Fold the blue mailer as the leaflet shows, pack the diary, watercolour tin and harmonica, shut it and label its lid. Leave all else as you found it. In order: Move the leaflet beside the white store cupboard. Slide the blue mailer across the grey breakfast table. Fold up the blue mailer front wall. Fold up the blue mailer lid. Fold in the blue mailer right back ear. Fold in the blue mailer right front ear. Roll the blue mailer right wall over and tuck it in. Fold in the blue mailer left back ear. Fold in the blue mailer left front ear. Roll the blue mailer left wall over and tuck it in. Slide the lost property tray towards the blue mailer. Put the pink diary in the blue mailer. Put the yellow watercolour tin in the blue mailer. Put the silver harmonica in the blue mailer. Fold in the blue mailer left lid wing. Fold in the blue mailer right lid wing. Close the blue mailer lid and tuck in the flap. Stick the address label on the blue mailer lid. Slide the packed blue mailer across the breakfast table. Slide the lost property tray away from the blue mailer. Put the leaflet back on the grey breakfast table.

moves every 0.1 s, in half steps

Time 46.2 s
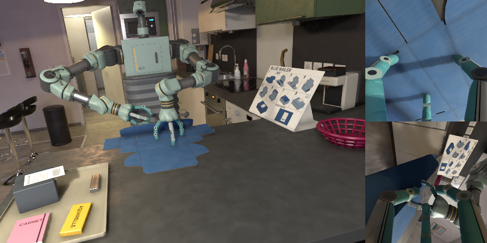C517 R444586560592539499537411475040t500477645i526515647m474515647e329528565 L472604536500600500523500403124t500570647i561465646m439466647e526538581

R519516461501500522500t500499500e561438440
R512514471499502516500t500497501e550450455
R508510480498502511500t500496502e529468473
Rt500495502e514488489 Lt500501500
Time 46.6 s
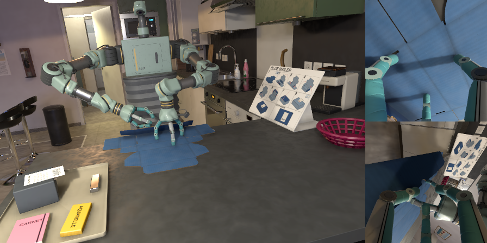C517 R446588556588547499545414474040t500477644i526515647m474515647e337520557 L472604536500600500524500403124t500570647i561465646m439466647e526538581

Rt500493502 Lm499499500
R502502491498500502500t500492502e502504500 Li496503502
Rt500491503 Lm499498500
Rt500490503
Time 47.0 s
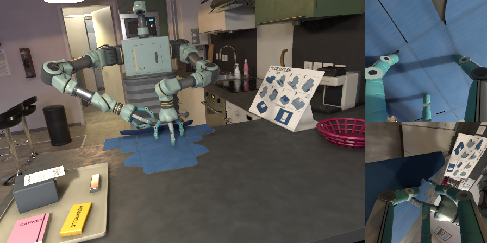C517 R446588556588548499546415474041t500475645i526515647m474515647e338519556 L472604536500600500524500403124t500571647i561465647m439466647e526538581

R499504496498502500500t500489503 Lm500497500
R496498509498502492500t500489503
R490492522499500484500t500488503
R485488536500500480500t500488503 Lm500497501
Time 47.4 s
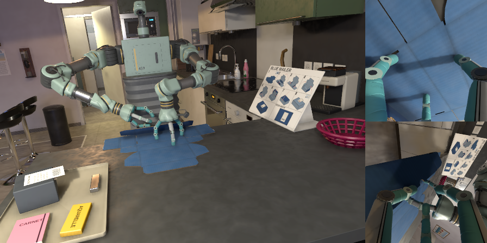C517 R445587558591542499541412474045t500469647i526515647m474515647e334523560 L472604536500600500524500403125t500570647i561464647m439465646e526538580

R482488541498500480500t500491503 Lt500499500
R483490546498500480500
R484496548498500480500t500497501e445606609 Li495504502
R481502557498502480500t500499500e456598613
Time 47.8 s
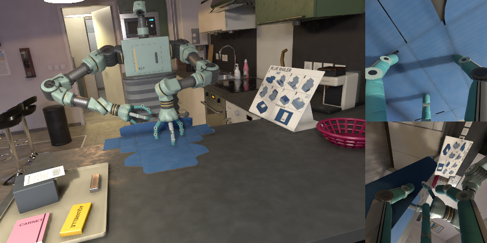C517 R442586566595531499530408475049t500463649i526515647m474515647e323541576 L472604536500600500524500403124t500570647i561464647m439465647e526538581

R481510565498502480500t500501499e464586612 Li495505502
R483512555499502486500t500503499e476564591
Rt500504499e488536551 Lt500501500
Rt500505499
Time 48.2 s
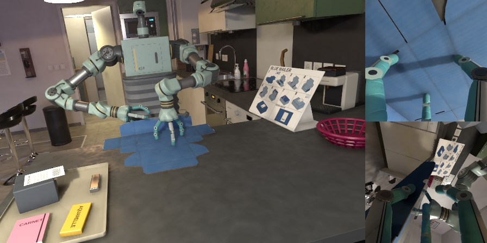C517 R439587574597524497522406475047t500466647i526515647m474515647e318552592 L472604536500600500524500403124t500570647i561465647m439466647e526538581

hold
Li494504502m499497500
R502498502t500502499
Rt500502499
Rt500502499 L504526507i494505502
Rt500502500 L505524505
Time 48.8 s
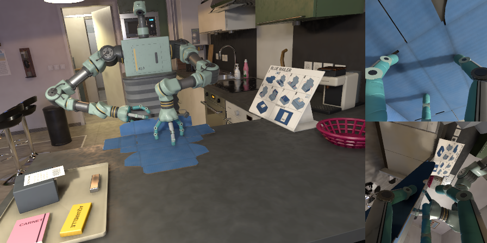C517 R440587574597524498522406475044t500470646i526515647m474515647e318552593 L472604536500600500524500403125t500570647i561464647m439465647e526538581

L508522500m500497500
L511520496
L513518493
L515518493i495507502
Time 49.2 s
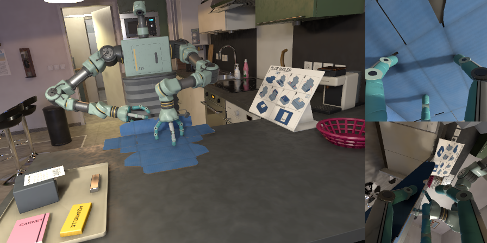C517 R439587574597524498522406475044t500470647i526515647m474515647e318552593 L473604535501600500524500403127t500570647i559461647m437462646e526537580

L515518493i496509502
Lm502502501
L511518496m503504502
Rt500499500 Li497511502m504505502
Lt500498501i497509502m505506503
Lt500493501i492510502m511510503
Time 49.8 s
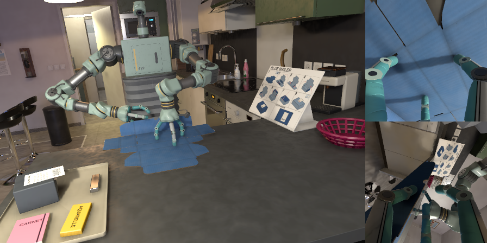C517 R439587574597524498522406475044t500470647i526515647m474515647e318552592 L473604534501600500524500403128t500570647i559461647m436460646e526537580

R496496501 L510514500496500501500t500488501i486513502m518514503
R461488508 L512488500493490508500t500485501i481516502m522516503
R424478516498498502500 L518464500492478518500i483514502m520514503
R405476516495490513500 L531452500490462533500t500498501i492507502m509506501
